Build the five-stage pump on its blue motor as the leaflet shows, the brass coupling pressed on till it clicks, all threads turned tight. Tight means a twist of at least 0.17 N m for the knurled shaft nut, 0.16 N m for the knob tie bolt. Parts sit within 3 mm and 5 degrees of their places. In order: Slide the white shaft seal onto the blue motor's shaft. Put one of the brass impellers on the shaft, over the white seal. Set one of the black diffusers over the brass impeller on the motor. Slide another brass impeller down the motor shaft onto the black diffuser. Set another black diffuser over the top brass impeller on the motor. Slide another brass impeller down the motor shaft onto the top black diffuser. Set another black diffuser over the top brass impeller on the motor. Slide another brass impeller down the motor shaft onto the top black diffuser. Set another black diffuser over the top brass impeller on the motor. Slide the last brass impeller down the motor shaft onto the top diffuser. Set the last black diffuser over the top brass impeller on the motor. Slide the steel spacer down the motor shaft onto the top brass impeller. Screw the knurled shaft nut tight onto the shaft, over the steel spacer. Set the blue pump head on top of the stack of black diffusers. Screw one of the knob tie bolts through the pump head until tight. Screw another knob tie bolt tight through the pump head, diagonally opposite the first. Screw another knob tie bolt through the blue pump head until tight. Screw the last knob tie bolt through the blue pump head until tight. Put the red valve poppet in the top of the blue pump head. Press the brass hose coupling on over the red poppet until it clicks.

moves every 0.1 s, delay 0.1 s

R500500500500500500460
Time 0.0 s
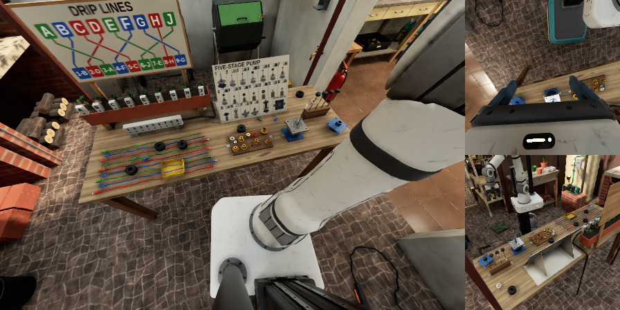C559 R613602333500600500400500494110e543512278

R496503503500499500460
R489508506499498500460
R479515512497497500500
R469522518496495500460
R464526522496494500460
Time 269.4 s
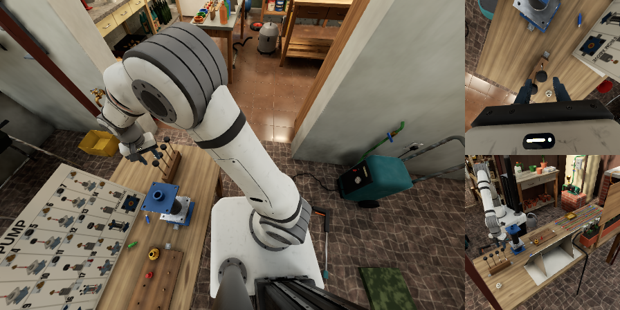C559 R414643331500600500413500450042e483530298

hold
hold
R501505500500500500497
R501511500
R501515500
R501516500
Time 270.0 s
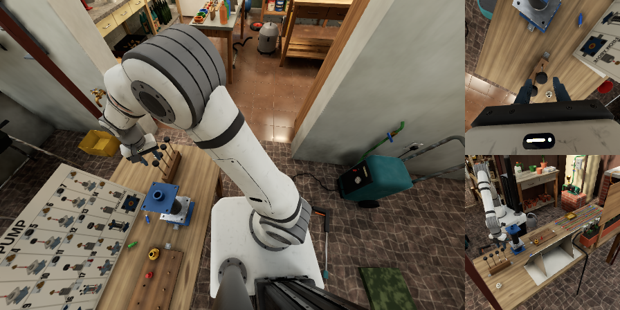C559 R414646331500600500413500450039e481531298

R501514500
R501510500
R500504500
hold
hold
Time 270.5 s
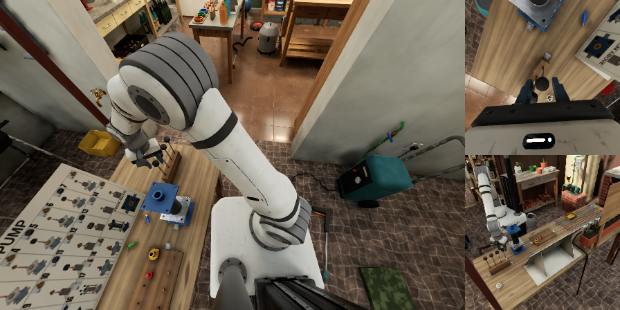C559 R414652331500600500413500450039e479533299

R500500500500500500460
hold
hold
hold
hold
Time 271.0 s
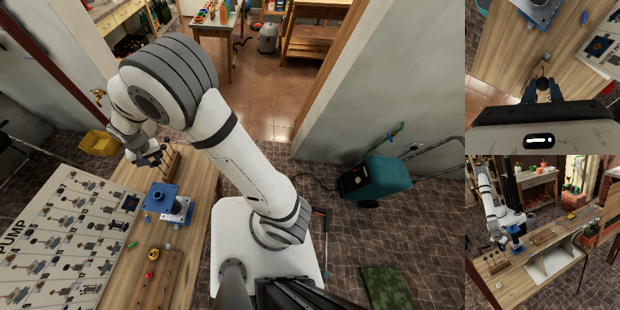C559 R414652331500600500413500450025e479533299

hold
R500499500
R500497500
R500494500
R500492500
R500491500
R500490500
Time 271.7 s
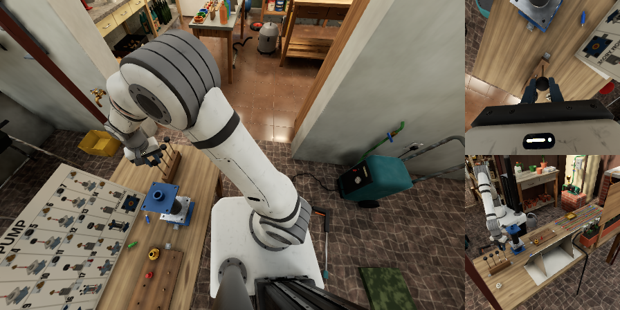C559 R414649331500600500413500450025e480532299

R500492500
hold
R500499500
hold
hold
R500493500501497500500
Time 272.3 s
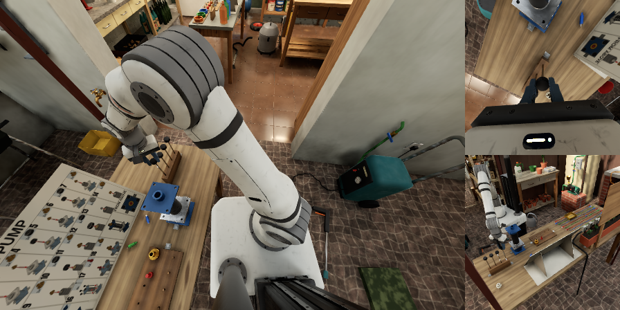C559 R414646331500600500413500450025e482531298

R500485500500493500500
R500475500500488500500
R501469500500485500500
R502464498500483500500
R502462497500482500500
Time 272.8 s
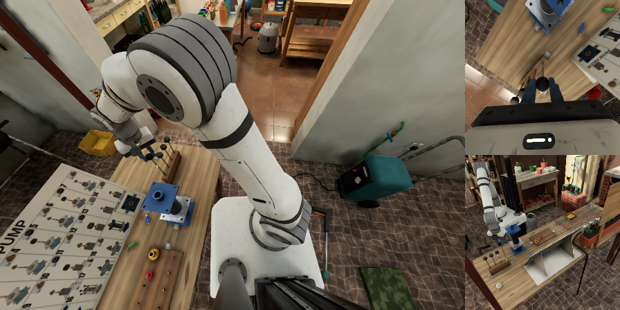C559 R415633331500600500427500432025e488527295

R504462495500481500500
R507464493500481500500
R510465490500481500500
R512466487500481500500
R514468485500481499500
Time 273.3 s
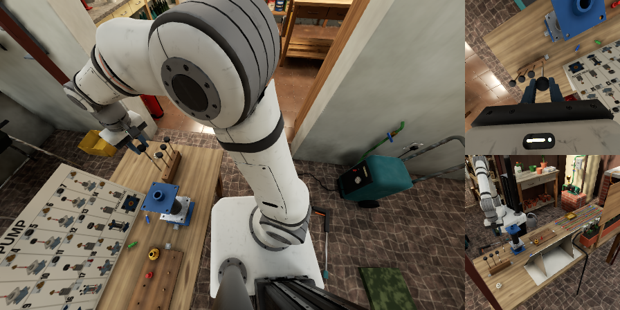C559 R419613326499600500456500410025e498520289

R516469484500482499500
R517471482500482500500
R518472481500481500500
R518473480499481500500
R519474480499481499500
